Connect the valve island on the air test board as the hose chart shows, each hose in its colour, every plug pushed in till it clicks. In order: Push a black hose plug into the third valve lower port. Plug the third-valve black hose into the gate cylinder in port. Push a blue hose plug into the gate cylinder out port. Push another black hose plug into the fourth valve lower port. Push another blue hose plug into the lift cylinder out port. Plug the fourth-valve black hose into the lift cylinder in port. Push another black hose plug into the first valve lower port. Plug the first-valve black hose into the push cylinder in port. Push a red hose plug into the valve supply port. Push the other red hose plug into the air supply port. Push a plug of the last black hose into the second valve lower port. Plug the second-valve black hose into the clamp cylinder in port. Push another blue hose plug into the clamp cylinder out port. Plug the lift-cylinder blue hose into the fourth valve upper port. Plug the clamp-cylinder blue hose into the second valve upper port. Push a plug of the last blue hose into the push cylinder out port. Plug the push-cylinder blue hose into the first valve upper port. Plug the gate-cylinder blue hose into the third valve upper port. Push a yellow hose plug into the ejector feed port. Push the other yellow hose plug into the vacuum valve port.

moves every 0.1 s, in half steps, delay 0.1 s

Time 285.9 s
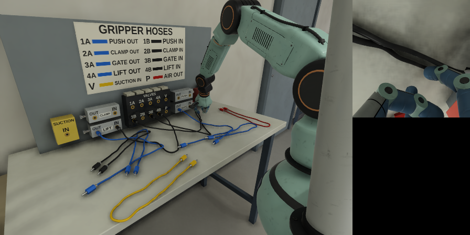C522 R539597509505590544481458589035t500528602i519517647m481512647e551480422

hold
R503500497499500498500
R504494492501500502500
R504496486496504508500
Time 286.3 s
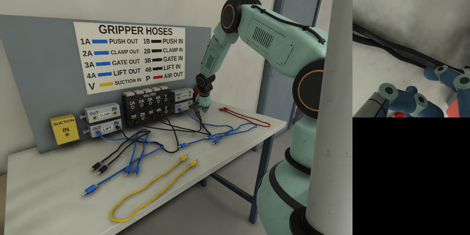C522 R539596509504590544481457588035t500528602i519517647m481512647e552479422

R506502481490506514500
R506504479489506518500
R503504478489506518500
R501504485493504511500
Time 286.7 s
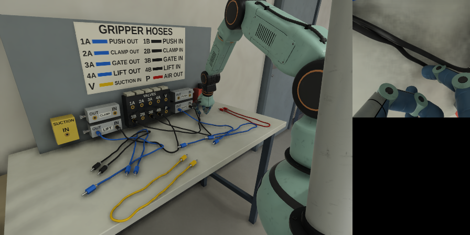C522 R540597505495592539490461591033t500528602i519513647m481512647e555477421

R500504494
R499506496
R499508496
R501508496
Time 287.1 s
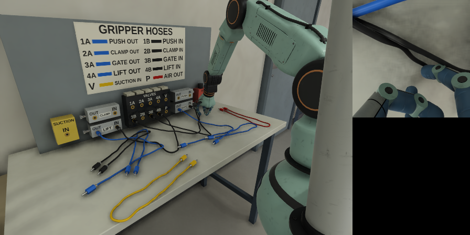C522 R540598503493592537492462592033t500528602i519513647m481512647e556476421

R501506496
hold
hold
R500502500
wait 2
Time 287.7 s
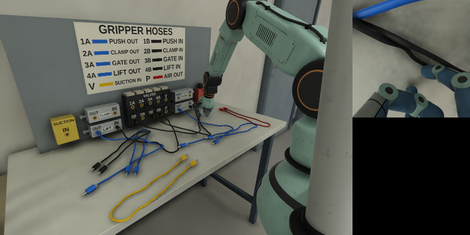C522 R540599502493592537492462592033t500528602i519513647m481512647e556477421

hold
hold
R500504500
R500506500
R500506500
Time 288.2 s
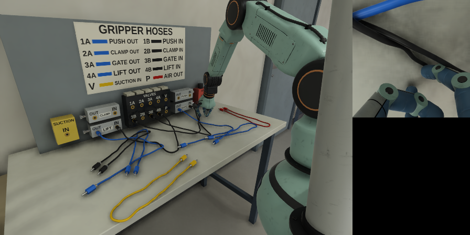C522 R540599502493592537492462592033t500528602i519513647m481512647e556477421

R500500500
hold
hold
hold
